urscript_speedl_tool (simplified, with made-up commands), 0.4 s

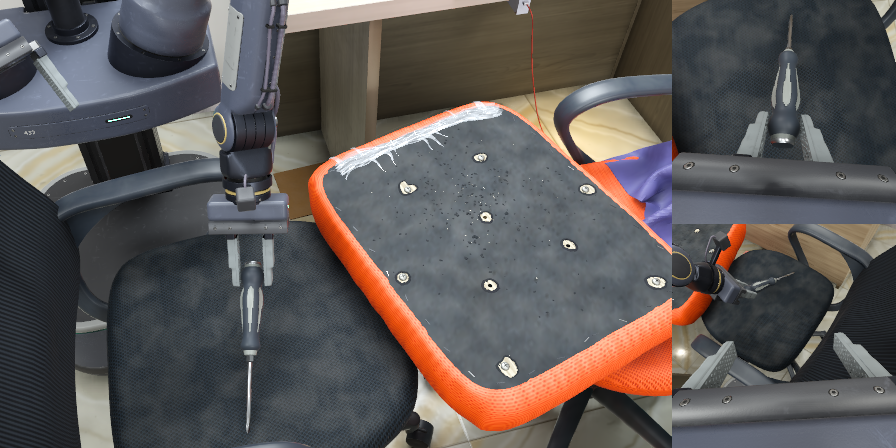R -390 599 672, 53 74 -41, -62 0 -79, 110. L -125 835 605, 1 85 -52, -100 0 -1, 35. Camera 1470, 0 76 65, 100 0 0

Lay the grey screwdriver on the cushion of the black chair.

right: speedl(in_tool([0.000, 0.000, 0.000, 0.00, 0.00, 0.00]), a=5)
right: rq_move(0)
left: speedl(in_tool([-0.093, 0.000, 0.062, 0.00, -0.01, 0.00]), a=5)
left: rq_move(195)
